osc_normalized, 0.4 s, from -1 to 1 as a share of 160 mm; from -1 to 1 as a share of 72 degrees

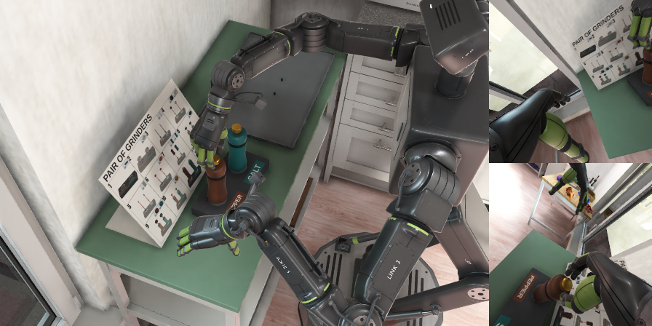R 543 98 997, 1 -2 -100, 26 97 -1, 33, tips 15 23 124, 24 71 125, 6 71 125, -10 40 66, -22 40 59. L 475 369 1024, 0 0 -100, -100 0 0, 96, tips 15 12 123, 21 -106 124, 4 -106 125, -13 -107 122, -28 -104 102. Base. Camera 260 935 2085, 15 -60 -78, -97 -23 0

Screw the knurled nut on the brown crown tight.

[-0.003, 0.003, -0.020, -0.003, 0.004, 0.369, 0.31, 0.000, 0.000, 0.000, 0.000, 0.000, 0.000, 0.000, 0.000, 0.000, 0.000, 0.000, 0.000, 0.006, -0.006, 0.004, 0.002, 0.004, -0.002, 0.000, 0.000, 0.000, -1.00, 0.000, 0.000, 0.000, 0.000, 0.000, 0.000, 0.000, 0.000, 0.000, 0.000, 0.000, 0.000, 0.000, 0.000, 0.000, 0.000, 0.000, 0.000]
